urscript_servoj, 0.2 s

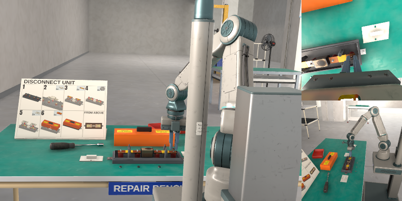R joints 26 22 48 125 -23 42 -136, 435 104 905, 0 1 -100, -12 -99 -1, 9. Torso joints 468. Base. Camera -860 358 1339, 98 -12 -18, -11 -99 4
servoj([0.4579, 0.3774, 0.8408, 2.1835, -0.4082, 0.7418, -2.3713])
rq_move(234)
set_torso([0.468])
set_base([0.000, 0.000, 0.0000])

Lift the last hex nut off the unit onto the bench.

servoj([0.4611, 0.3766, 0.8432, 2.1820, -0.4052, 0.7450, -2.3792])
rq_move(255)
set_base([0.000, 0.000, -0.0005])
